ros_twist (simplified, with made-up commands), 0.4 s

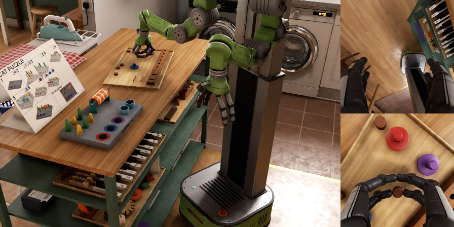R 137 -664 25, -2 -21 -98, -99 12 0, 0, tips 18 -7 131, 18 6 131, -18 19 130, -18 -19 130. L 424 309 226, 0 0 -100, 0 -100 0, 126, tips 18 74 147, 18 -74 147, -18 -74 147, -18 74 147. Base. Camera 1307 1260 1016, -49 -69 -53, -82 58 1

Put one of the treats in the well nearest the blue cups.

right_twist: {linear: {x: -0.001, y: 0.000, z: 0.015}, angular: {x: 0.00, y: 0.00, z: 0.00}}
right_gripper: {position: 0.000}
right_thumb: {thumb_x: 0.000, thumb_y: 0.004, thumb_z: -0.002}
right_index: {index_x: 0.000, index_y: -0.004, index_z: -0.002}
right_middle: {middle_x: 0.000, middle_y: -0.005, middle_z: 0.000}
right_ring: {ring_x: 0.000, ring_y: 0.005, ring_z: 0.000}
left_twist: {linear: {x: 0.000, y: 0.000, z: 0.000}, angular: {x: 0.00, y: 0.00, z: 0.00}}
left_gripper: {position: 0.126}
left_thumb: {thumb_x: 0.000, thumb_y: 0.000, thumb_z: 0.000}
left_index: {index_x: 0.000, index_y: 0.000, index_z: 0.000}
left_middle: {middle_x: 0.000, middle_y: 0.000, middle_z: 0.000}
left_ring: {ring_x: 0.000, ring_y: 0.000, ring_z: 0.000}
cmd_vel: {linear: {x: 0.000, y: 0.000}, angular: {z: 0.000}}
